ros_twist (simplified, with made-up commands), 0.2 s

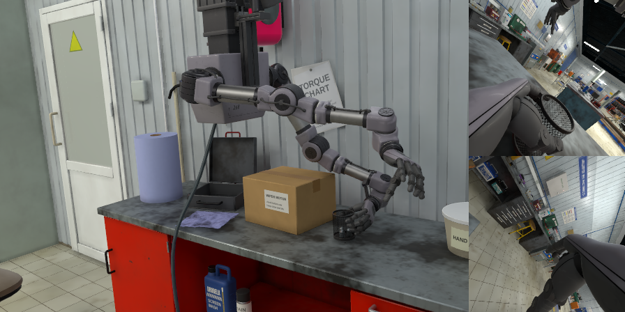R 759 -165 302, 7 -60 -79, 90 -31 32, 96, tips 15 -12 123, 26 105 124, 5 106 125, -16 106 122, -40 102 103. L 397 156 81, -60 -75 -28, -78 63 0, 75, tips 15 -5 125, 25 -96 127, 5 -92 125, -15 -92 121, -37 -92 108. Base. Camera 1287 -1378 680, -67 72 -19, 74 67 -7

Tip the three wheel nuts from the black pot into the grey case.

right_twist: {linear: {x: 0.000, y: 0.000, z: 0.000}, angular: {x: 0.00, y: 0.00, z: 0.00}}
right_gripper: {position: 0.096}
right_thumb: {thumb_x: 0.000, thumb_y: 0.000, thumb_z: 0.000}
right_index: {index_x: 0.000, index_y: 0.000, index_z: 0.000}
right_middle: {middle_x: 0.000, middle_y: 0.000, middle_z: 0.000}
right_ring: {ring_x: 0.000, ring_y: 0.000, ring_z: 0.000}
right_little: {little_x: 0.000, little_y: 0.000, little_z: 0.000}
left_twist: {linear: {x: -0.023, y: 0.034, z: 0.116}, angular: {x: 0.01, y: 0.00, z: -0.20}}
left_gripper: {position: 0.060}
left_thumb: {thumb_x: 0.000, thumb_y: 0.000, thumb_z: 0.000}
left_index: {index_x: 0.000, index_y: 0.000, index_z: 0.000}
left_middle: {middle_x: 0.000, middle_y: 0.000, middle_z: 0.000}
left_ring: {ring_x: 0.000, ring_y: 0.000, ring_z: 0.000}
left_little: {little_x: 0.000, little_y: 0.000, little_z: 0.000}
cmd_vel: {linear: {x: 0.000, y: 0.000}, angular: {z: 0.00}}
